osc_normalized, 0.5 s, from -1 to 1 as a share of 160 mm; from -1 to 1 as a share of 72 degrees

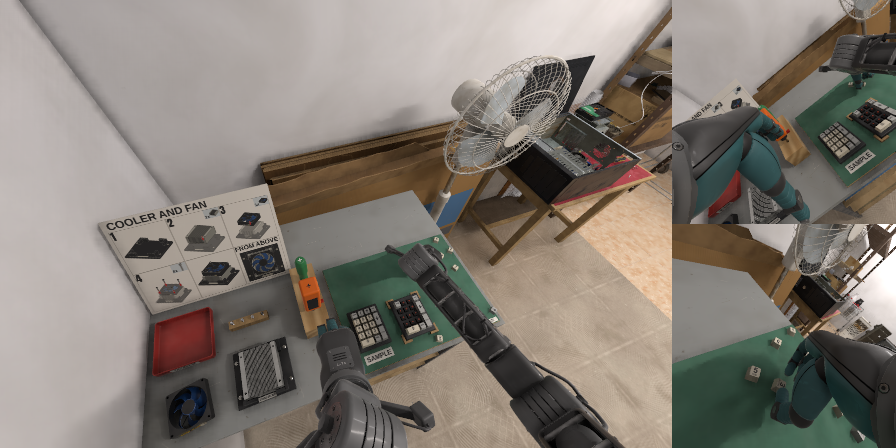R 558 -367 21, 1 -1 -100, 52 -85 1, 10, tips 17 29 107, 17 65 108, 6 43 74, -10 40 66. L 314 -53 248, 0 0 -100, -100 0 0, 96, tips 15 12 123, 21 -106 124, 4 -106 125, -13 -107 122. Base. Camera 231 -17 799, 57 -14 -81, -23 -97 0

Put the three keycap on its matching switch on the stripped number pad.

[0.003, -0.001, -0.040, 0.000, 0.000, 0.000, 0.78, 0.000, 0.000, 0.000, 0.000, 0.000, 0.000, 0.000, 0.000, 0.000, 0.000, 0.000, 0.000, 0.000, 0.000, 0.000, 0.000, 0.000, 0.000, -1.00, 0.000, 0.000, 0.000, 0.000, 0.000, 0.000, 0.000, 0.000, 0.000, 0.000, 0.000, 0.000, 0.000, 0.000, 0.000]
